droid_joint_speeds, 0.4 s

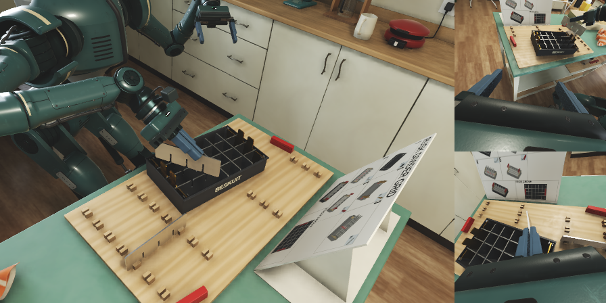R joints 103 75 -105 136 -140 68 77, 478 -284 166, 80 -6 -60, -7 -100 0, 2. L joints 17 45 25 130 -84 97 -15, 377 255 228, 46 -69 -56, -83 -55 0, 110. Torso joints 295. Base. Camera 625 -815 633, -11 77 -63, 96 24 12

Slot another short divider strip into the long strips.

[-0.03, -0.79, 0.02, -0.12, 0.04, 0.98, 0.96, 1.00, 0.00, 0.00, 0.00, 0.00, 0.00, 0.00, 0.00, 0.00, -0.001, 0.000, 0.000, 0.000]
